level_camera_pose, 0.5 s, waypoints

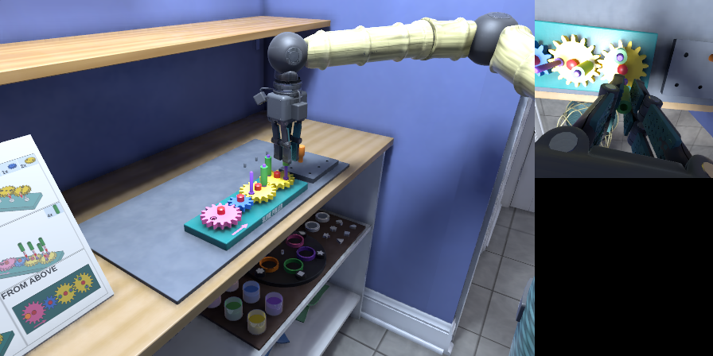R 47 371 865, 1 100 -1, 73 0 69, 12. Base. Camera 491, 0 45 89, 100 0 0
R512593466501600499573500569012 B500500500

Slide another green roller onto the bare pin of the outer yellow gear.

R512596466501600499573500569000
